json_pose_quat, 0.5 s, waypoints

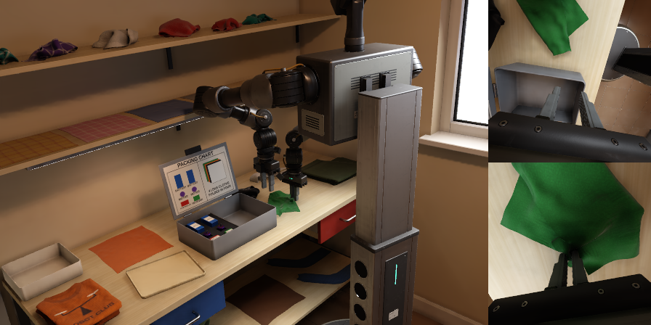R 484 -49 793, 3 0 -100, 95 30 3, 10. L 368 165 952, 0 0 -100, -99 -16 0, 34. Base. Camera -1119 1072 1746, 82 -44 -36, -50 -86 -7
{"right": {"position": [0.484, -0.049, 0.793], "rotation": [0.009, 0.590, 0.807, 0.009], "gripper": 0.010}, "left": {"position": [0.368, 0.165, 0.952], "rotation": [0.001, 0.763, -0.647, 0.000], "gripper": 0.034}, "base": [0.000, 0.000, 0.000]}

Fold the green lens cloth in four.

{"right": {"position": [0.489, -0.051, 0.797], "rotation": [0.008, 0.593, 0.805, 0.010], "gripper": 0.005}}
